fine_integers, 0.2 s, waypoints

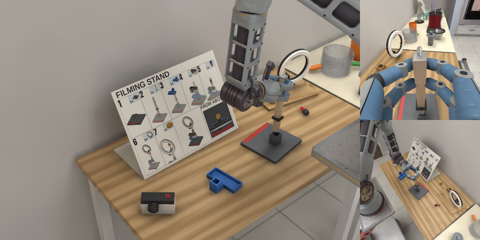R 557 34 248, 16 -92 -35, -99 -17 -1, 11, tips 18 -13 145, 18 14 145, -18 14 145, -18 -13 145. Camera -223 996 1030, 65 -47 -60, -60 -80 -2
55683,3406,24815,16102,-13685,11293,1097,1843,-1292,14527,1842,1405,14511,-1842,1387,14509,-1842,-1315,14492

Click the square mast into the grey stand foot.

55589,3421,24688,16019,-13668,11235,0,1842,1684,12765,1842,-2706,11770,-1842,-2790,11719,-1842,2698,11768
